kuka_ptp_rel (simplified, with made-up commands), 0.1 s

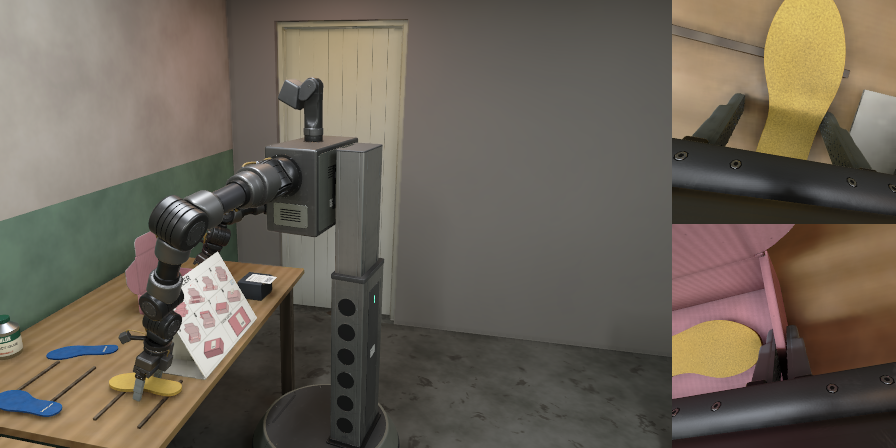R joints 56 9 -83 80 -55 -56 127, 573 -14 45, 50 8 -86, 16 -99 0, 8. L joints 53 90 -119 104 -7 -17 101, 257 607 15, 30 5 -95, 17 -99 0, 83. Torso joints 743. Base. Camera -652 1495 816, 37 -89 -28, -92 -39 1

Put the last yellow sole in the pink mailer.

R: GRIP(0.0)
L: PTP_REL {A1 -0.04, A2 0.02, A3 0.01, A4 -0.06, A5 0.07, A6 0.07, A7 -0.03}
L: GRIP(50.9)
